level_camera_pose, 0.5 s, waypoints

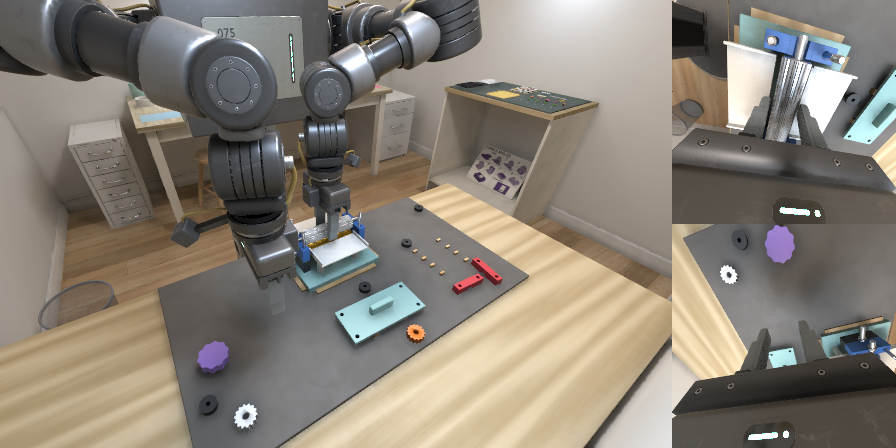R -93 356 306, -1 100 0, -50 0 87, 40. L -16 407 534, 1 100 0, 54 0 -84, 39. Base. Camera 497, 1 59 80, 100 -1 0
R477589326499600500450500587040 L496602384501600500554500416039 B500500500

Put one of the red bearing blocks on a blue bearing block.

R477589327 L499581383501600500559500419039
